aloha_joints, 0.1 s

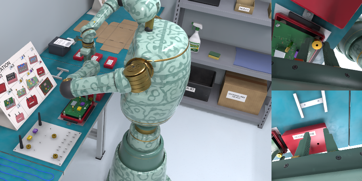R joints 109 49 -128 115 -114 73 -129, 413 -250 130, 0 -1 -100, -13 -99 1, 32. L joints 74 6 -104 100 94 -95 -136, 329 -35 47, 0 0 -100, -99 -12 0, 32. Torso joints 368. Base. Camera -62 1336 1226, 8 -79 -61, -98 -18 10
[1.293, 0.104, -1.807, 1.737, 1.649, -1.652, -2.375, 0.29, 1.904, 0.855, -2.229, 2.007, -1.993, 1.269, -2.244, 0.29, 0.368, 0.000, 0.000, 0.000]

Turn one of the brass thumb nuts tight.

[1.307, 0.102, -1.817, 1.736, 1.654, -1.637, -1.988, 0.29, 1.903, 0.855, -2.229, 2.007, -1.994, 1.269, -2.244, 0.29, 0.368, 0.000, 0.000, 0.000]
